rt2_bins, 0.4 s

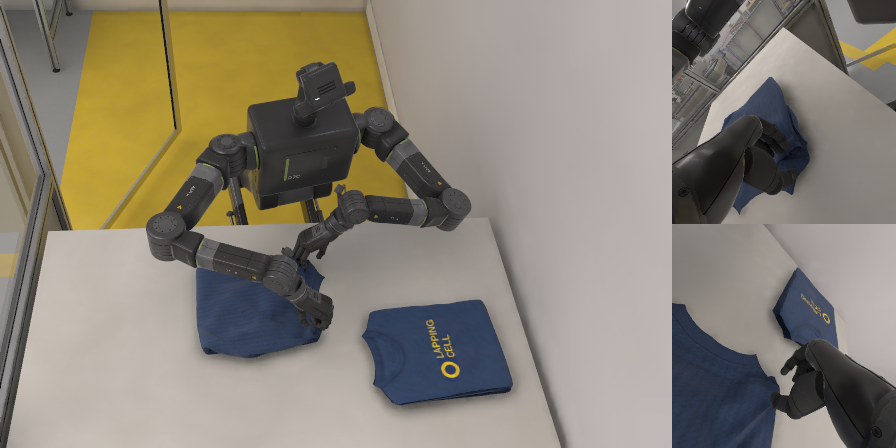R 546 -119 861, 11 -9 -99, 31 95 -5, 17, tips 15 24 124, 15 69 125, 7 44 74, -10 40 66, -21 39 60. L 328 -57 855, 7 -2 -100, 15 99 -1, 30, tips 15 -24 124, 21 -69 126, 4 -69 125, -13 -70 122, -28 -72 109. Base. Camera 1491 -526 2465, -59 27 -76, 33 94 8

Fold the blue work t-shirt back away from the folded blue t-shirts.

0 129 129 127 127 126 126 209 128 128 128 128 128 128 128 128 128 128 128 128 128 128 128 127 126 126 129 126 128 175 128 128 128 128 128 128 128 128 128 128 128 128 128 128 128 128 128 128
